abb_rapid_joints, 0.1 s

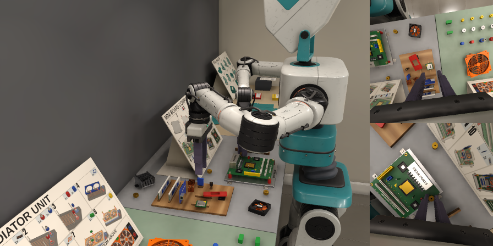R joints 89 29 -102 129 -99 80 58, 294 -79 52, 0 1 -100, 69 -73 0, 19. L joints 105 71 -97 122 98 -94 51, 370 310 168, 0 0 -100, 0 100 0, 40. Torso joints 399. Base. Camera 82 1303 722, 30 -88 -36, -95 -31 -3
T_ROB_R: MoveAbsJ [88.6,29.0,-102.4,129.1,-99.4,80.3,57.7], vmax, fine, tool0;
T_ROB_R: g_MoveTo 18.8;
T_ROB_L: MoveAbsJ [105.3,71.1,-96.8,121.8,98.2,-94.0,50.5], vmax, fine, tool0;
T_ROB_L: g_MoveTo 39.6;
Set_torso [399.3];
Set_base [0.0,0.0,0.0];

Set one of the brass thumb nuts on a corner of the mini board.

T_ROB_R: MoveAbsJ [88.2,29.3,-101.5,129.0,-99.4,81.2,85.8], vmax, fine, tool0;
T_ROB_R: g_MoveTo 13.5;
T_ROB_L: MoveAbsJ [105.6,71.0,-96.7,121.6,98.5,-94.3,50.5], vmax, fine, tool0;
Set_torso [397.0];
